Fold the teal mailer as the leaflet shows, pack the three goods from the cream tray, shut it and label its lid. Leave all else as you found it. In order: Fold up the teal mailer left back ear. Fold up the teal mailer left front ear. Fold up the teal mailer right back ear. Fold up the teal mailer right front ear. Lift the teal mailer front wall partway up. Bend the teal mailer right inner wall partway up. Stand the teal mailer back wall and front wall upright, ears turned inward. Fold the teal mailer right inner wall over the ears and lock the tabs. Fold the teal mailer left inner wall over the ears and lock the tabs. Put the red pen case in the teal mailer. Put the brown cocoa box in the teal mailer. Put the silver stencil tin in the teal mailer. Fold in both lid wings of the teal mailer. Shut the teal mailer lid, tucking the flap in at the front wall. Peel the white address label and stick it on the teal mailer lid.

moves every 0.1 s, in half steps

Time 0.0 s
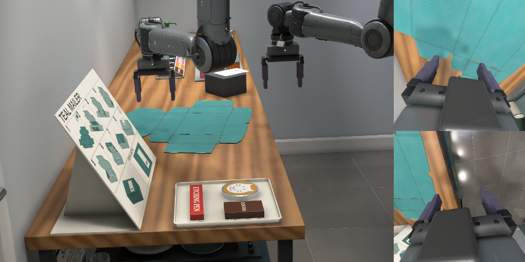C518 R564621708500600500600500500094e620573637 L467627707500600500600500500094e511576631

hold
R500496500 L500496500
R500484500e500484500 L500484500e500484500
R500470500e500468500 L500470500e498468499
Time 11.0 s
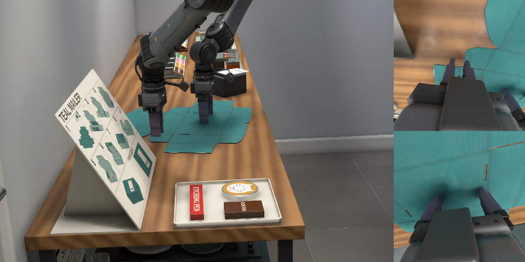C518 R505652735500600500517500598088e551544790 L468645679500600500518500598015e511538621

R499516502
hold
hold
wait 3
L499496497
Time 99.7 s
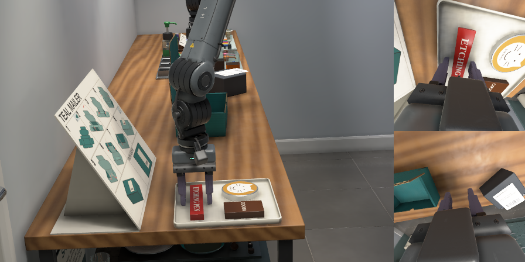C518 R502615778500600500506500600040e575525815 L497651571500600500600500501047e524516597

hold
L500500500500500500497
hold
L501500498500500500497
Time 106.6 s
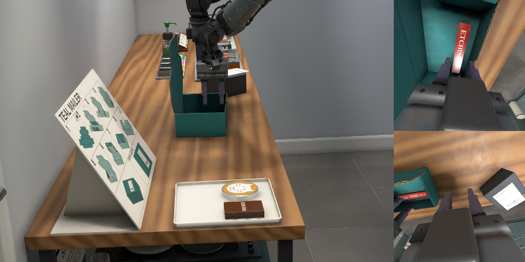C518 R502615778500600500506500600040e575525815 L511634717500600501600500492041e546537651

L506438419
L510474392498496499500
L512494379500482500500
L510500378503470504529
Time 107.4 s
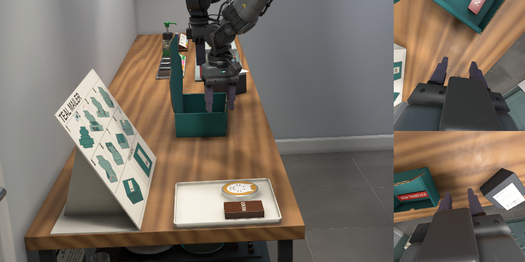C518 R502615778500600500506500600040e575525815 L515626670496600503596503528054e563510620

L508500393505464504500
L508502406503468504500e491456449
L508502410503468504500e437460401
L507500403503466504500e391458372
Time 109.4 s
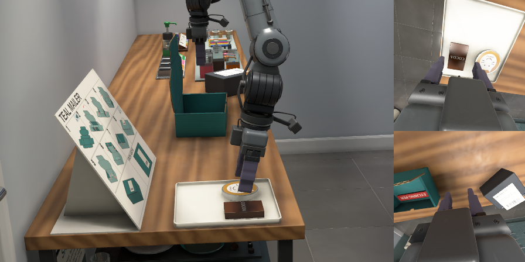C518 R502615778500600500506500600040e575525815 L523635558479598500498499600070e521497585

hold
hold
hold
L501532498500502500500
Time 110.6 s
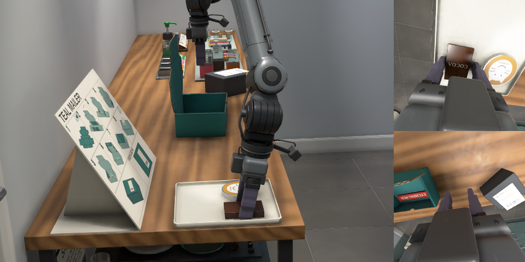C518 R502615778500600500506500600040e575525815 L524651558479598500499500600067e524517598

L500500500500500500497
hold
L500500500500500500497
hold
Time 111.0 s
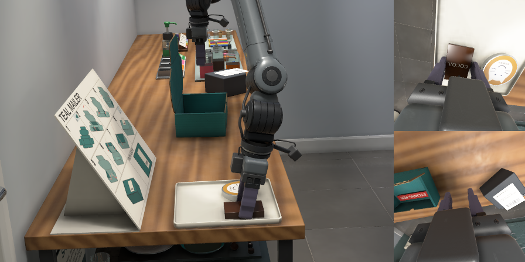C518 R502615778500600500506500600040e575525815 L524651558480598500499500600061e524517598

L500500500502500501497
hold
L499500502500500500497
hold
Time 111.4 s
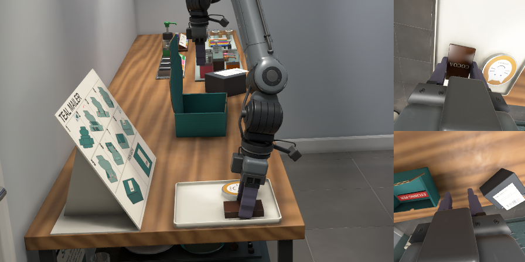C518 R502615778500600500506500600040e575525815 L524651558479598500499500600055e524518599

L501500498500500500497
L500500500
hold
L500500500
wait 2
L498464499e491448455
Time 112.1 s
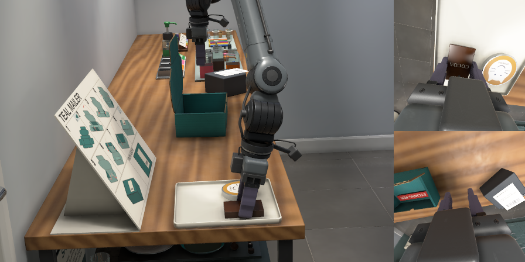C518 R502615778500600500506500600040e575525815 L523651558479598500499500600054e524517599

L498426499e478404422
L502404496e463390424
L499400520e451390436
L495406547
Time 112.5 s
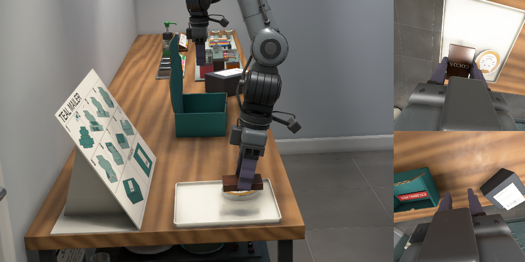C518 R502615778500600500506500600040e575525815 L523632560479598500498500600054e517495583

L490438580500502500500
L485474608
L484494624502502501500
L484498621
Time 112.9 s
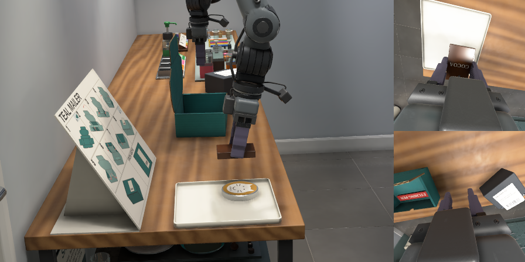C518 R502615778500600500506500600040e575525816 L521624577480598500499500600054e509485579

L483500618502502501500
L484502621500504500500
L484502621
L484500621502502501500
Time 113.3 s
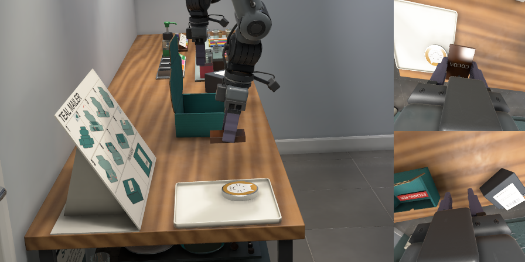C518 R502615778500600500506500600040e575525815 L518624604479598500501500600054e511488580

L484500621502502501500
L484500619
L484500621500502500500e528552525
L484500619
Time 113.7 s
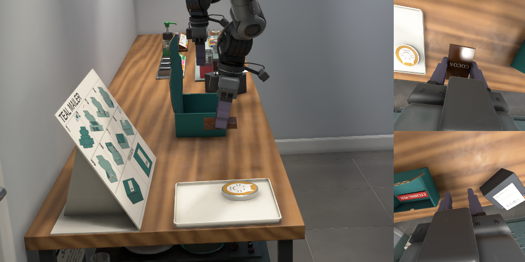C518 R502615778500600500506500600040e575525815 L514624630479598500502500600054e517498584

L484500621502502501500
L486500620
L484500619500502500500
L484500619500502500500
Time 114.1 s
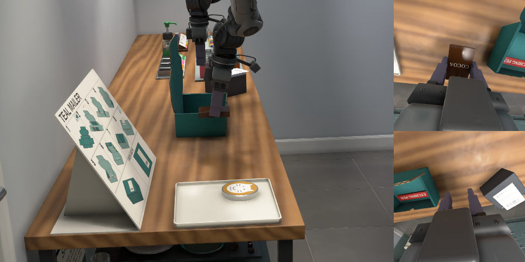C518 R502615778500600500506500600040e575525815 L511624657479598501504500600054e526512595

L484500621500502500500
L484500619500502500500
L484500621
L484500619500502500500
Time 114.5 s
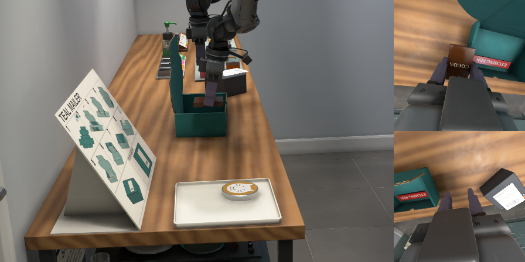C518 R502615778500600500506500600040e575525815 L507624686479598501505500600054e533528614

L482502620
L480504619500502500500e494554613
L478506618e485546613
L475508615e485538613
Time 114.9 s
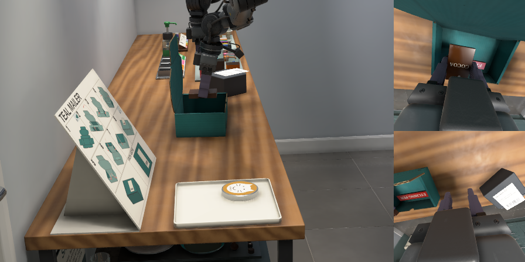C518 R502615778500600500506500600040e575525816 L503625713479598502507500600054e533540638

L477510611e484528610
L481508595
L487504558500502500500
L496502522
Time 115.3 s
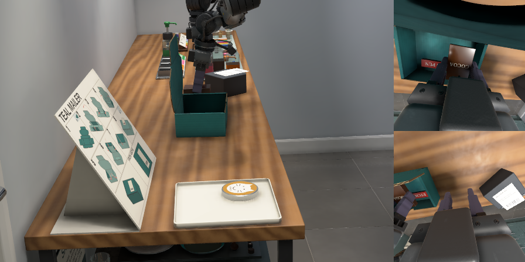C518 R502615778500600500506500600040e575525815 L498627733479598502507500600054e530544658

L501502503
hold
hold
hold
hold
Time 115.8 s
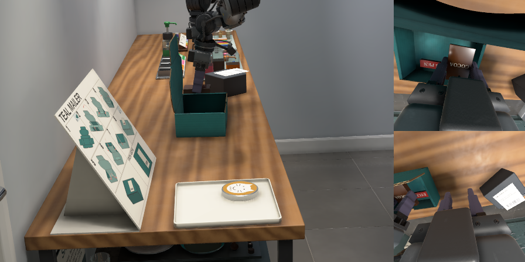C518 R502615778500600500506500600040e575525815 L498627733479598502507500600054e530544658

L493540501
L488580503
L493586501
L500574500
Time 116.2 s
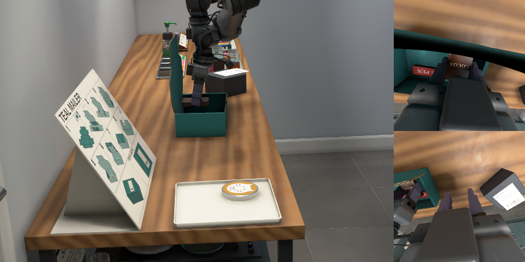C518 R502615778500600500506500600040e575525815 L497640733479598501507500600054e530544662

L501558498
L500540500
L500524500
L498514499500500500512
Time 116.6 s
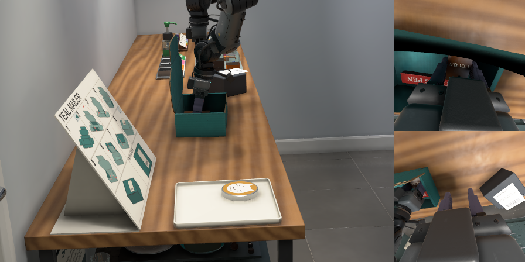C518 R502615778500600500506500600040e575525815 L497649733479598502507500600054e529544666

hold
hold
L500500500
hold
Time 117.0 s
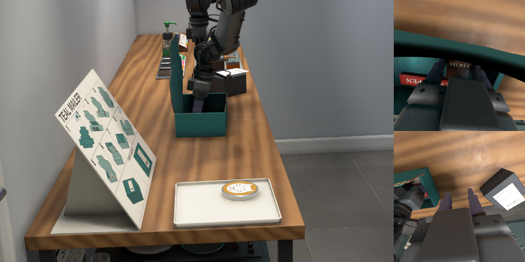C518 R502615778500600500506500600040e575525815 L497650733479598502508500600066e529544666

hold
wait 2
L500448500e504500473
L500398496e508498451
L506388474e508496437
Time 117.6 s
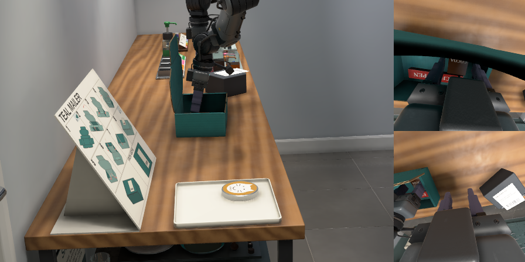C518 R502615778500600500506500600040e575525815 L496639733479598502508500600066e530544661

L512406448e505496429
L517444415e509488409
L521478388500504500528e512476388
L522496377500514500500e508462373
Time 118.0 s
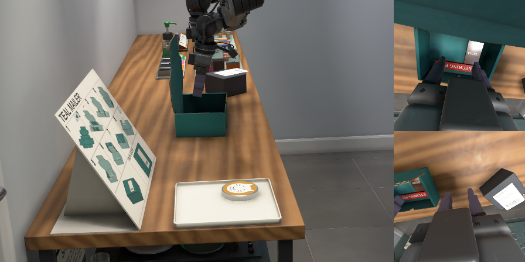C518 R502615778499600500506500600040e575525815 L500626716480598502509499600066e532541641

L522500377499522502500e498452370
L521500379499524502500
L521502379500526500500
L521502379500526500500
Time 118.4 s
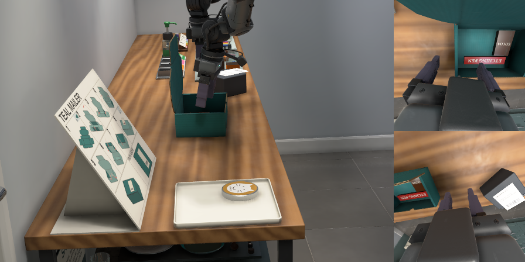C518 R502615778500600500506500600040e575525815 L504626693480598505524500597092e530529613

L521500379500526500500
L523500380500526500500
L523502380500526500500
L521502379500526500500
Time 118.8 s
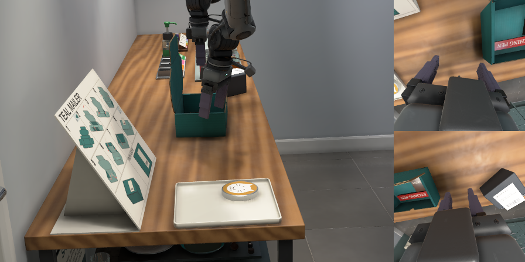C518 R502615778500600500506500600040e575525815 L509626663481598510545500589094e522512593

L520502381500526500500e447430445
L522500382500526500500
L520500381500526500500
L523502380500526500500
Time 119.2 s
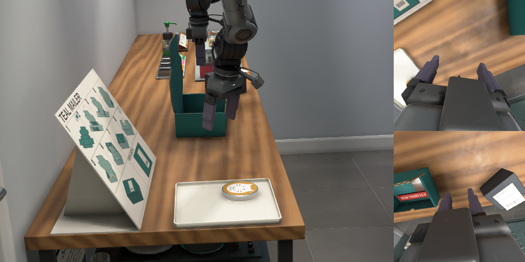C518 R502615778499600500506500600040e575525816 L514626637483598513562500578094e512497583

L523502380500526500500
L523500380500526500500
L520502381500526500500
L523506380498526499500
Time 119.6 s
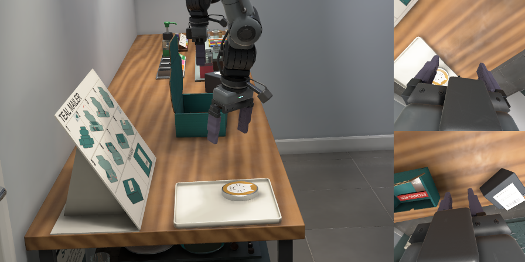C518 R502615778500600500506500600040e575525815 L518627610486598517576500565094e507489580

L521512383498526499500
L519532396500520500500
L515546414500514500500
L510536447500508500500
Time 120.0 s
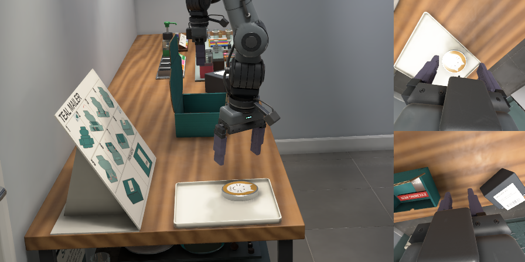C518 R502615778500600500506500600040e575525815 L523633587489598519586500552094e509492581

L503518475498504499500
L500506491
hold
hold
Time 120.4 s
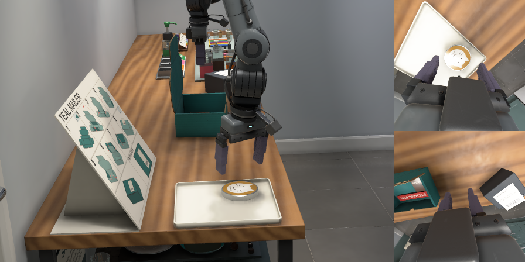C518 R502615778500600500506500600040e575525816 L523635584490598518586500550094e511494582

hold
L500516500500486500500
L499534497500472500500
L500540500500466500500
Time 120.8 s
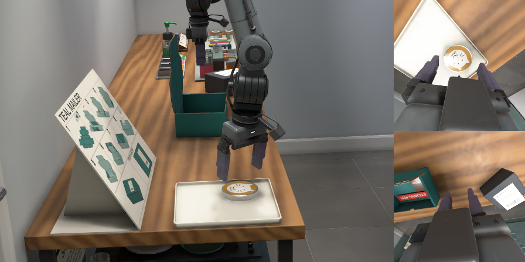C518 R502615778500600500506500600040e575525816 L523640584488598517579500562094e513498584

L498538499500468500500
L499542497500480500500
L500544500
L499534502
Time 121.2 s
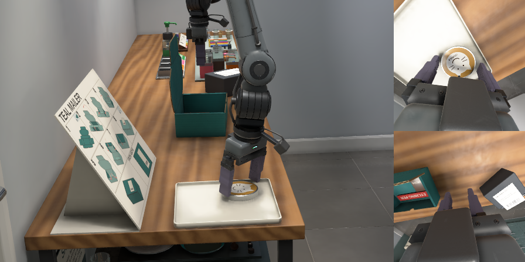C518 R502615778500600500506500600040e575525816 L523648583485598515571499571094e518507589

L500520500500500500497
L501508498
hold
hold
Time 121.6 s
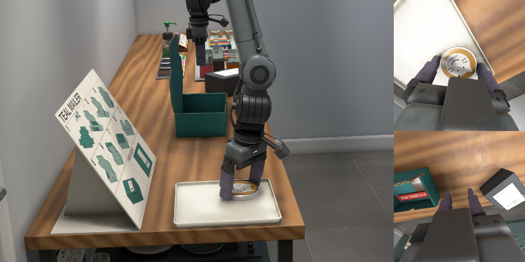C518 R502615778500600500506500600040e575525816 L523651583485598516571499571091e519509591

hold
L500500500498500499497
hold
L500500500500500500497
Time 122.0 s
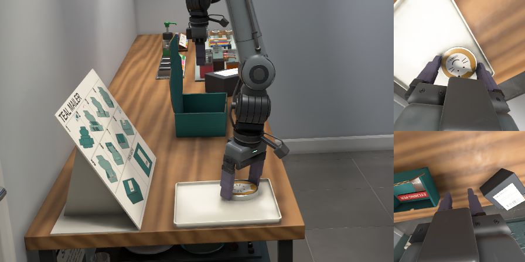C518 R502615778500600500506500600040e575525816 L523651583486598515571500571085e519509591

L500500500
L500500500500500500497
hold
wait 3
L500446500
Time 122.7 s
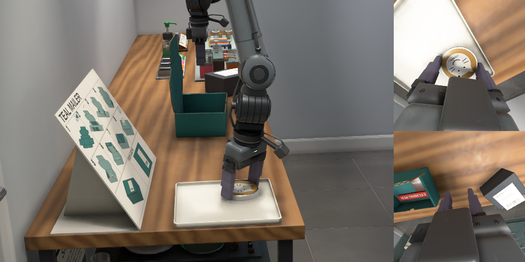C518 R502615778500600500506500600040e575525816 L523650584486598515571500571084e519509591

L499394502
L495376511499494502500e446390443
L490394544502488501500e443410461
L484434583502482501500
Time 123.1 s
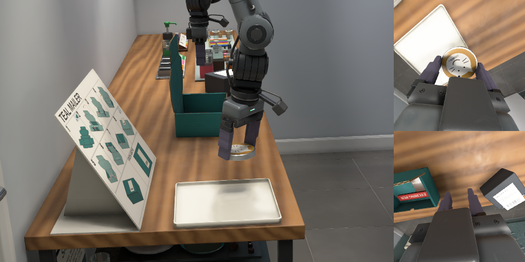C518 R502615778499600500506500600040e575525816 L522626590485598514566500575084e509488579

L478470609502480501500
L475492626502478501500
L473498625500478500500
L473500625500480500500
